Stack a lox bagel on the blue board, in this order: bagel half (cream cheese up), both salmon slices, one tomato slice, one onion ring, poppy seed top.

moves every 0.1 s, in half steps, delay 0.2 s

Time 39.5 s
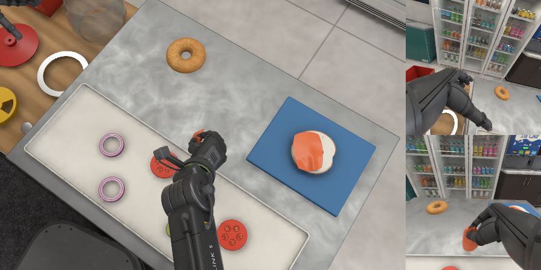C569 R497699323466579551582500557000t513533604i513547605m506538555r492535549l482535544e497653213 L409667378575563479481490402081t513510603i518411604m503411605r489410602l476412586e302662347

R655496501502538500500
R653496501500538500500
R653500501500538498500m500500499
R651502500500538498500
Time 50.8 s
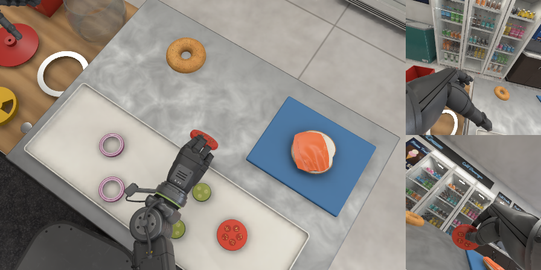C569 R498699321537558573538419545000t512530605i513549606m506537561r492534554l482533549e481679205 L409667378575563479481490402081t513510603i518411604m503411605r489410602l476412586e302662347

R649492500498532504500e527486537
R648494502496532504500e524490543
R648496502496532502500t501503499e523494548
R646500502496532502500
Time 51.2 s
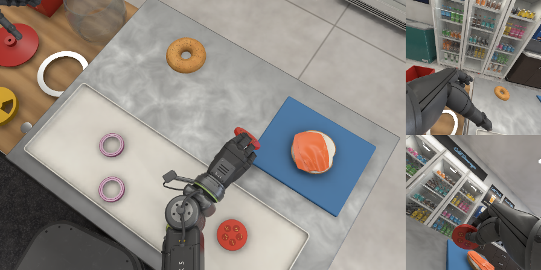C569 R521698322547560565546421540000t512530605i513549606m506537561r492534554l482533549e485677210 L409667378575563479481490402081t513510603i518411604m503411605r489410602l476412586e302662347

R644504502496532502500
R633518501498530504500
R614530501498526504500
R578544500498518502500
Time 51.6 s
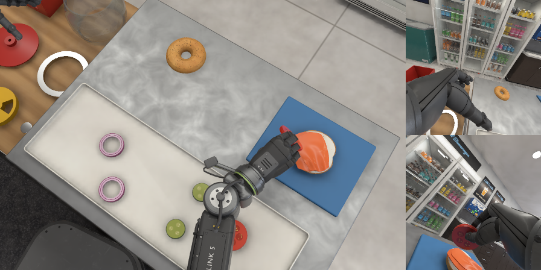C569 R544697322556562556553422533001t513530605i513549606m506537561r492534554l482533549e487678218 L409667378575563479481490402081t513510603i518411604m503411605r489410602l476412586e302662347

R544550500498512500500e492520541
R510550497
R491546493
R481544490
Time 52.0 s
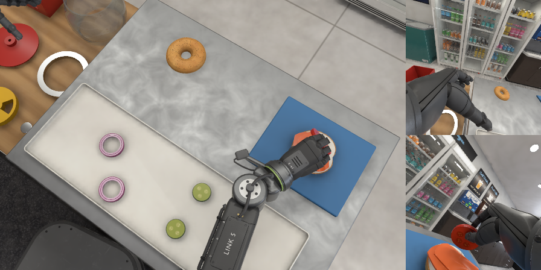C569 R560703322560563548558423528001t513530605i513549606m506537561r492534554l482533549e487682227 L409667378575563479481490402081t513510603i518411604m503411605r489410602l476412586e302662347

R479542490
R485532492t500501500i500500499l500500501
R490518495t500496500i500505500m500500501r500500501
R494508495t500493500i499508500
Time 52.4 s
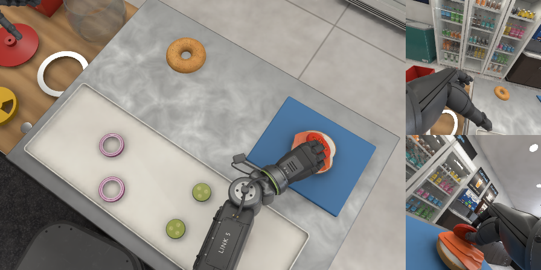C569 R558709321561563547558423527000t513530605i513548606m506537561r492534554l482533549e484685228 L409667378575563479481490402081t513510603i518411604m503411605r489410602l476412586e302662347

Rt500493500i499507500
R496500498
hold
hold
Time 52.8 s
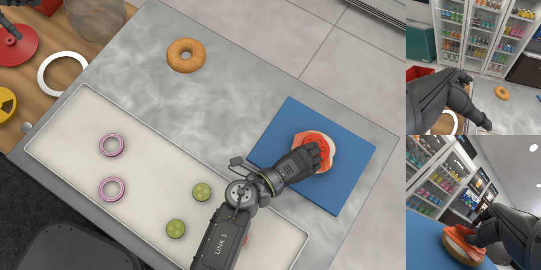C569 R557712320561563547558423527009t512524605i513555606m506537562r492534555l482533550e483686228 L409667378575563479481490402081t513510603i518411604m503411605r489410602l476412586e302662347

hold
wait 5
R494498497
R488496495
R481496490
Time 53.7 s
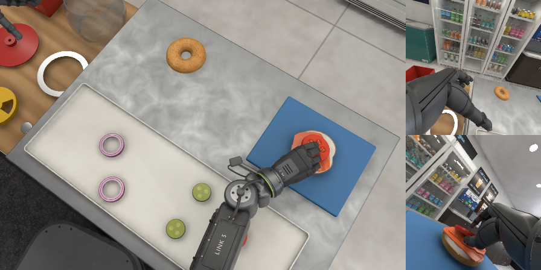C569 R557711320561563547558423527012t512522605i512556606m506537562r492534555l482533550e483686228 L409667378575563479481490402081t513510603i518411604m503411605r489410602l476412586e302662347

R473498487
R468498483
R466492483
R462478480
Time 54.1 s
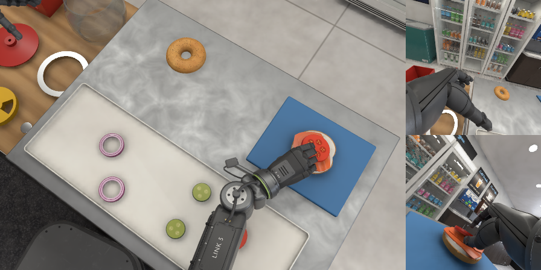C569 R554711319561563547558423527012t512522605i512556606m506537562r492534555l482533550e483686225 L409667378575563479481490402081t513510603i518411604m503411605r489410602l476412586e302662347

R458464480502498502500i500501500
R445452483501496510500t500494500i500506500e521454450
R429446485500492520500t500488500i500512500
R404456495499488530500t500484500i500516500
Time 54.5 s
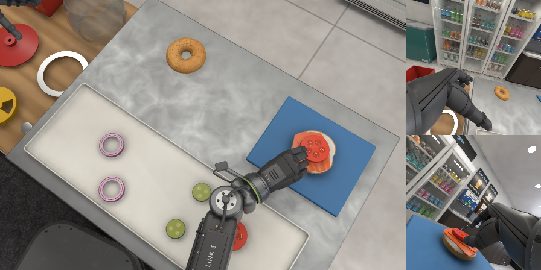C569 R548707316561563548558424527013t512522605i512557606m506537562r492534555l482533550e483684220 L409667378575563479481490402081t513510603i518411604m503411605r489410602l476412586e302662347

R381474501499486536500t500482499i500517499
R367492507500484538500t500486499i500513499e513464471
R360504511500484540500i500507500e508478481
R358512512500484540500e503488488
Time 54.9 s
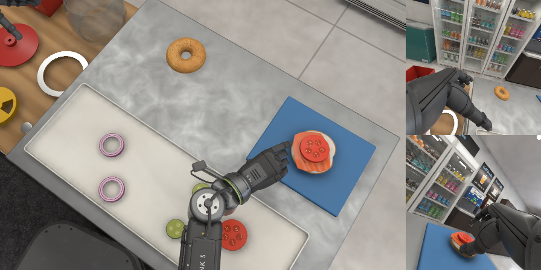C569 R533701316548571551568433530040t512503605i512576605m506537562r492534555l482533550e486677212 L409667378575563479481490402081t513510603i518411604m503411605r489410602l476412586e302662347

R358516512500484540500e498500496
R358518514500482540500
R358518514500482540500
R360518515500482540500
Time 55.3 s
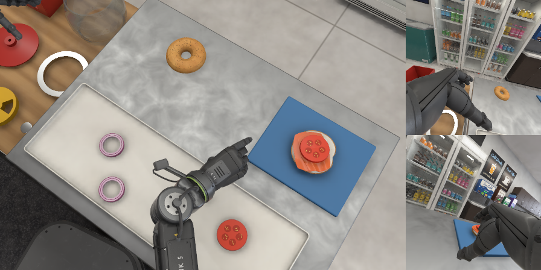C569 R511702318529579554577448536049t512497604i512580606m506537562r492534555l482533550e487675210 L409667378575563479481490402081t513510603i518411604m503411605r489410602l476412586e302662347

R358518514500484540500e482532516
R360520515500484540500
R360520515500484540500
R360520515500482542500
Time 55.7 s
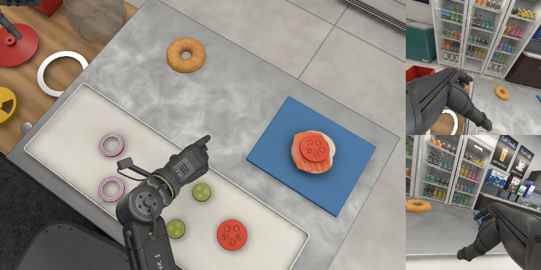C569 R489705320507583555583464543049t512497604i512580606m506537562r492534555l482533550e484680211 L409667378575563479481490402081t513510603i518411604m503411605r489410602l476412586e302662347

R358520516500482542500e465548529
R360520517500482540500e463548531
R364520515500484538500e459548532
R378516512501486534500e461544528
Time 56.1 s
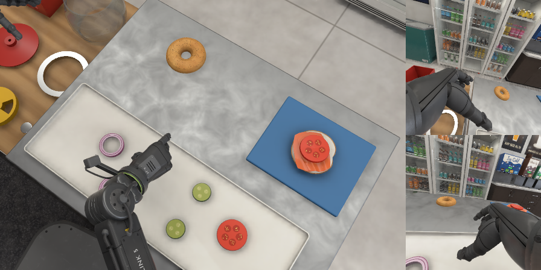C569 R467708322484582555585483550049t512497604i512580606m506537562r492534555l482533550e479687214 L409667378575563479481490402081t513510603i518411604m503411605r489410602l476412586e302662347

R399514510501488530500e465536525
R433510506
R464506503
hold
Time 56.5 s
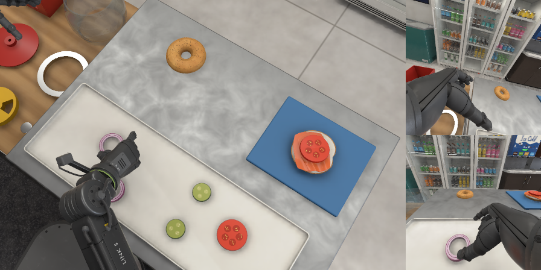C569 R448710324466578553583498556049t512497604i512580606m506537562r492534555l482533550e472694219 L409667378575563479481490402081t513510603i518411604m503411605r489410602l476412586e302662347

hold
hold
hold
R495524506
R491546511
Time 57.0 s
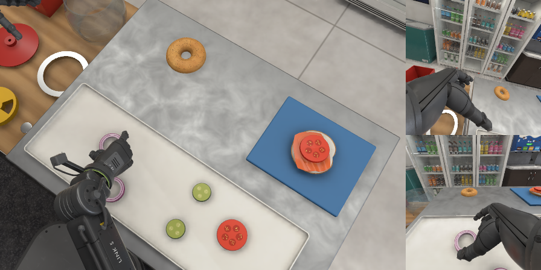C569 R445711325463576553582500557049t512497604i512580606m506537562r492534555l482533550e470696219 L409667378575563479481490402081t513510603i518411604m503411605r489410602l476412586e302662347

R489560513500500502500
R489558511
R493548507
R496538504
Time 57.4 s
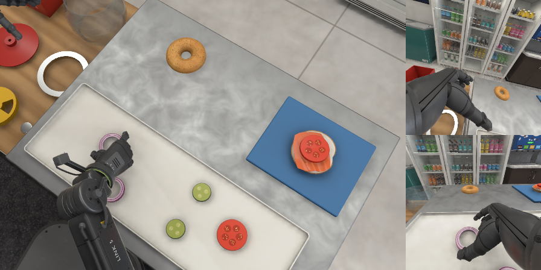C569 R444717327463576553582500557049t512497604i512580606m506537562r492534555l482533550e468697220 L409667378575563479481490402081t513510603i518411604m503411605r489410602l476412586e302662347

R498524502
hold
R498506500
Rt500504501i500498500
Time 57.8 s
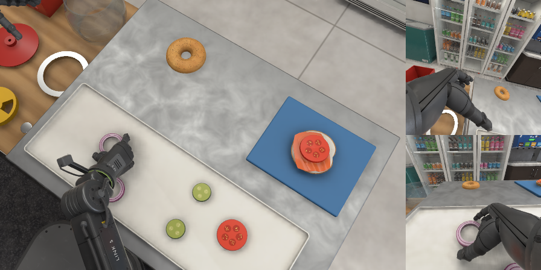C569 R443722327462576553582501557049t512497604i512580606m506537562r492534555l482533550e465699219 L409667378575563479481490402081t513510603i518411604m503411605r489410602l476412586e302662347

Rt500510501i500493500
Rt500507500i500494500
Rt500505500m500500499
Rt499507500i500493501m500500497r500500497l500500498
Rt499507500i500492500l501500498
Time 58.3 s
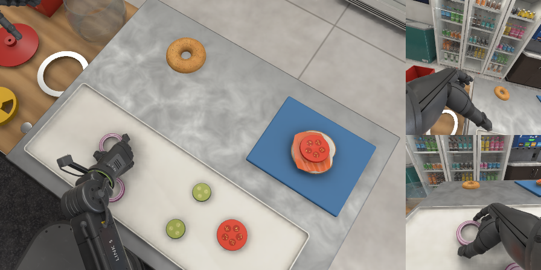C569 R443722327463576553582501557041t513503605i513576605m506537562r492534555l482533550e465699219 L409667378575563479481490402081t513510603i518411604m503411605r489410602l476412586e302662347

R500502498m500500497
R500492498t500505500m500500497r500500498l501500498
R500480498t500507500i500493500r500500498
R506458499m500500497r500500498l500500498e523488512
